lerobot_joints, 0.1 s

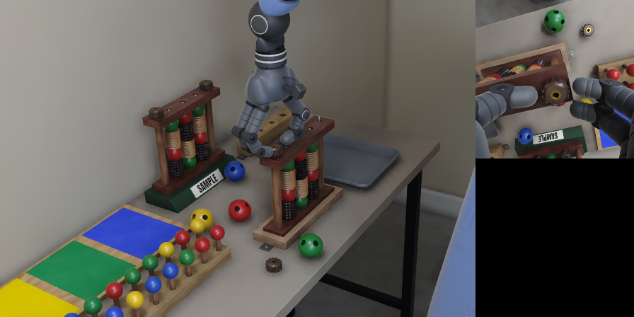R joints 129 20 -110 121 -65 28 111, 587 15 210, 0 1 -100, 17 99 1, 38, tips 0 -31 159, 15 29 160, -15 29 161. Torso joints 519. Base. Camera -247 945 840, 63 -62 -46, -73 -68 -7
{"j1.pos": 129.4, "j2.pos": 20.1, "j3.pos": -110.3, "j4.pos": 121.4, "j5.pos": -65.3, "j6.pos": 28.0, "j7.pos": 110.7, "grip.pos": 25, "thumb_x.pos": 0.0, "thumb_y.pos": -31.1, "thumb_z.pos": 159.0, "index_x.pos": 15.2, "index_y.pos": 28.8, "index_z.pos": 160.2, "middle_x.pos": -15.2, "middle_y.pos": 29.1, "middle_z.pos": 160.6, "t1.pos": 518.6, "forward.pos": 0.0, "left.pos": 0.0, "turn_left.pos": 0.0}

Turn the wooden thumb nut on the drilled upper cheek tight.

{"j1.pos": 129.7, "j2.pos": 19.7, "j3.pos": -110.7, "j4.pos": 121.3, "j5.pos": -65.1, "j6.pos": 28.0, "j7.pos": 87.2, "grip.pos": 25, "thumb_x.pos": 0.0, "thumb_y.pos": -31.0, "thumb_z.pos": 159.0, "index_x.pos": 15.2, "index_y.pos": 29.0, "index_z.pos": 160.1, "middle_x.pos": -15.2, "middle_y.pos": 29.0, "middle_z.pos": 160.6, "t1.pos": 519.2, "forward.pos": 0.1, "left.pos": 0.0, "turn_left.pos": 0.0}
